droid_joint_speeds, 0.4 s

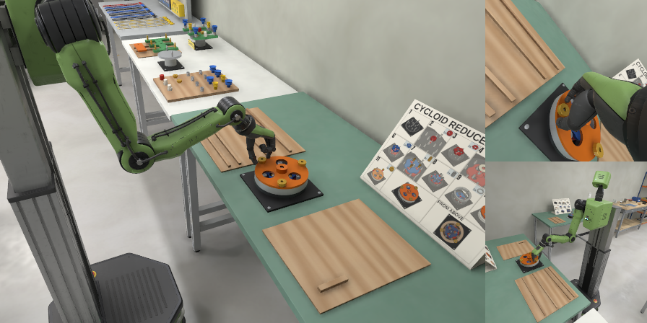R joints 9 1 100 -70 -15, 543 -171 919, 6 -17 -98, 98 20 3, 24, tips 15 20 124, 15 74 125, 7 44 74, -10 40 66. Torso joints 831. Base. Camera 49 -1018 1570, 37 74 -56, 90 -44 2

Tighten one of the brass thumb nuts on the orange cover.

[0.00, 0.00, 0.00, 0.00, -0.01, 0.82, -0.001, 0.012, 0.001, 0.000, -0.010, 0.000, 0.000, 0.000, 0.000, 0.000, 0.000, 0.000, 0.000, 0.000, 0.000, 0.000]
